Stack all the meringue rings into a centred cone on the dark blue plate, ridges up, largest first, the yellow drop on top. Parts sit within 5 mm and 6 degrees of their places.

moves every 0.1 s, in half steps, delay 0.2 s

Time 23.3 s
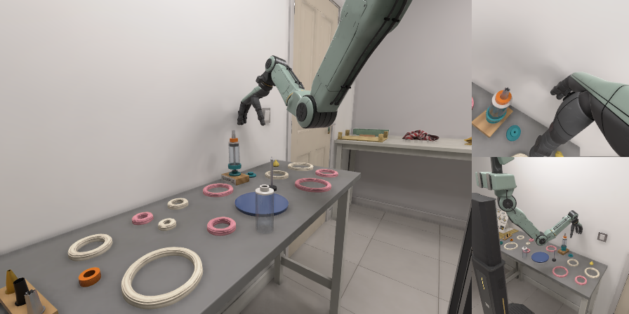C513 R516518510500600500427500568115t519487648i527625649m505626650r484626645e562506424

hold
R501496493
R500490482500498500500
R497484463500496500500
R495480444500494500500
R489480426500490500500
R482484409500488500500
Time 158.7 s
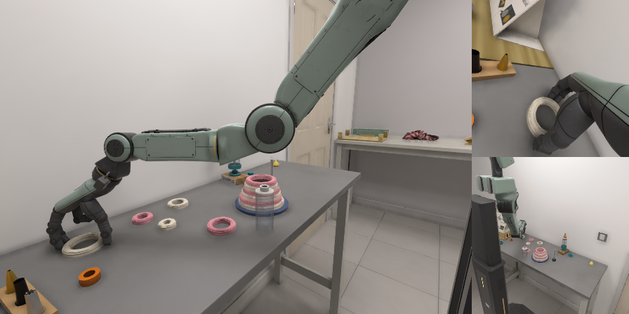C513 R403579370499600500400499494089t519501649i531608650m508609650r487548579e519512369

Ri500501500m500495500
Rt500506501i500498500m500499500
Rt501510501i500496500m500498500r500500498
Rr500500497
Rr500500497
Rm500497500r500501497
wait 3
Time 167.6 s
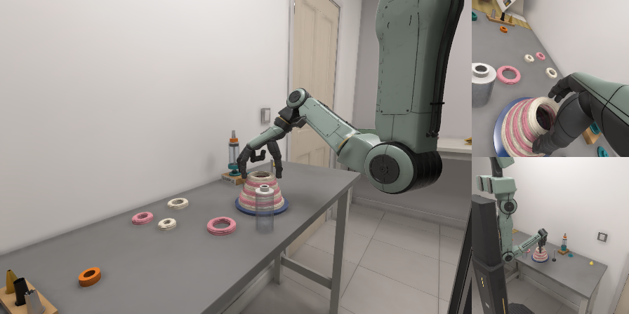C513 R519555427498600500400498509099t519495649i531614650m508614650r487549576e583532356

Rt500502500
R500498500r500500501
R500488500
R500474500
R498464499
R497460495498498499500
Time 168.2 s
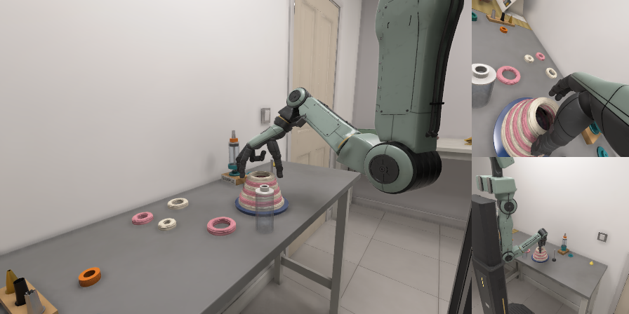C513 R520555427499600500400499509105t520494649i531618650m508618650r487548579e582532357

R490468484498494499500
R482482469500490500500
R470496449500486500500
R459508434500480500500
R449520426500476500500
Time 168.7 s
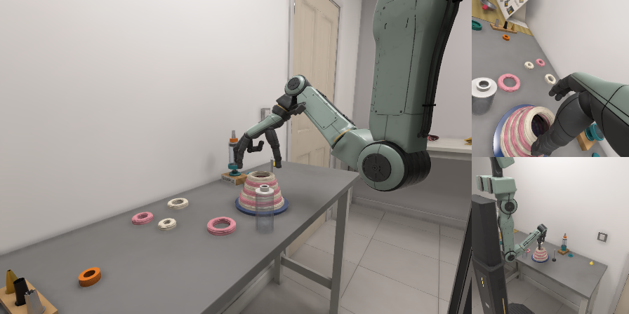C513 R517546423499600500400499505105t519494649i531618650m508618650r487548580e581532360

R443532424499474502500
R440546432499472502500
R439556439499472502500
R441560443497474503500
R443562447497476503500
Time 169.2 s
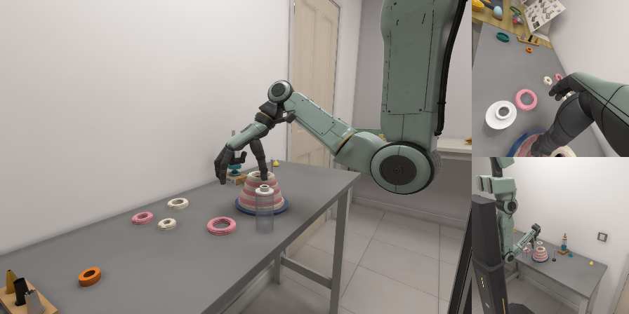C513 R503553404500600500402500482105t519494649i531618650m508618650r487548580e585532357

R452558457499478502500
R466552469500484503500
R481542482499492504500
R494532492
R498518499499500502500
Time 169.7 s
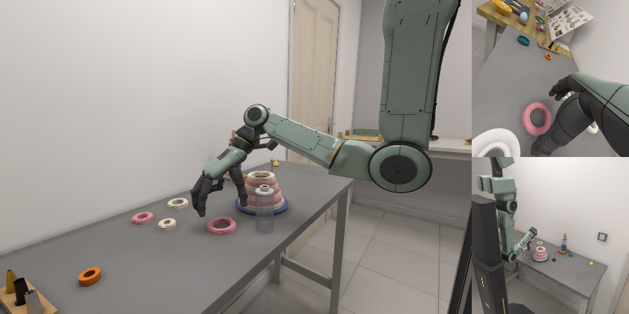C513 R489569391500600500408500461105t519494649i531618650m508618650r487548580e584532360

hold
hold
R500500500
R500502500t500501500i500497500m500498500
R500512500t500504500i500494500m500495500
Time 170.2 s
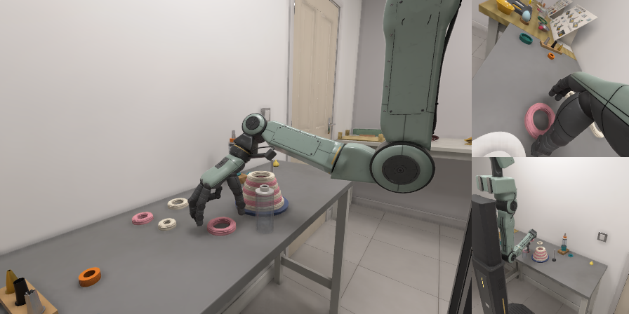C513 R488573390499600499408499460105t519494649i531618650m508618650r487548580e585532360

R500522500t500504500m500495500
R500524500t500504499m500496500
R500522500t500501500i500498500m500499500
R500516500t500507501i500496501m500495500r500500498
R500510500t500501500i500500501m500499500r500500501
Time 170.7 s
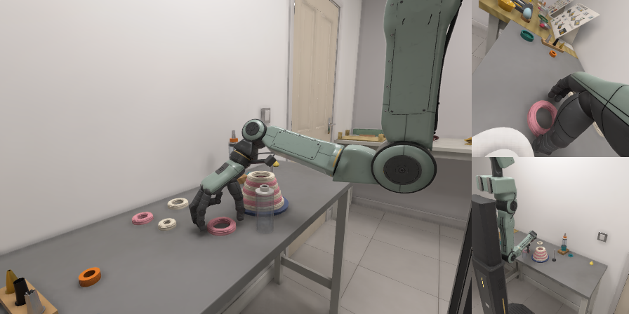C513 R488578390499600499408499460094t520499649i531612650m508613650r487548580e585532360

Ri500501500r500500501
Rr500500501
hold
Rm500501500
Rt500502500i500498500m500498500
Rt500506500i500495500m500495500
Ri500495500
Rt500506500i500495500m500495500
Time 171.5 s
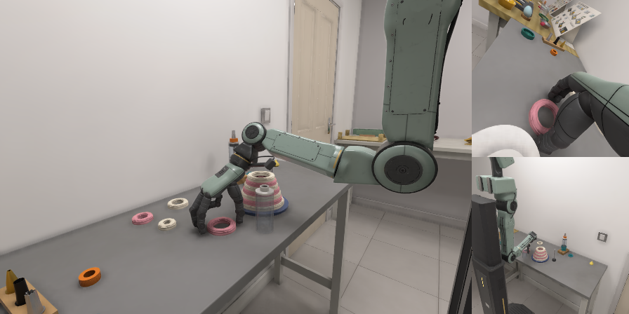C513 R488579390499600499408499460092t520501649i531612650m508611650r487548580e585532359

Rt500506500i500495500m500495500
Rt500506500i500495500m500495500
Rt500506500i500495500m500495500
Rt500506500i500495500m500495500
Rt500501500i501500500m500495500
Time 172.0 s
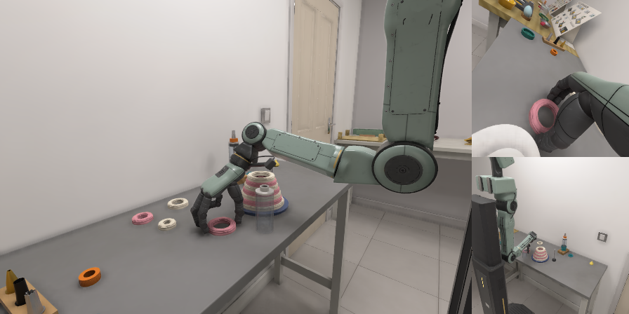C513 R488579390499600499408499460078t520506648i530603650m508603649r487548580e585532359

Rt500506500i500498500m500499500
Rt500509501i500497500m500499500r500500497
Rt500510501i499496500m500498500
Rr500500497
Rr500501497
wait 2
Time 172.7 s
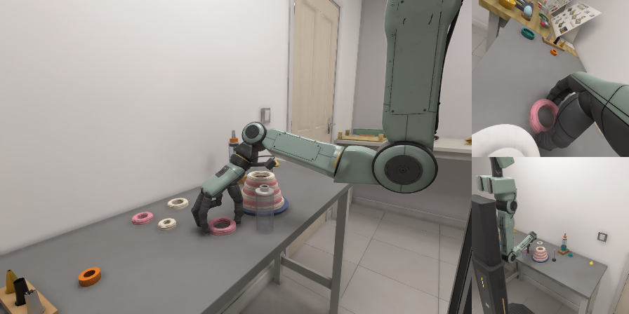C513 R488579390499600499408499460074t519507649i531601650m508601650r487548577e585532359

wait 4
R498502499
R498500499
R500498500
R500498500
R500496500
R500494500
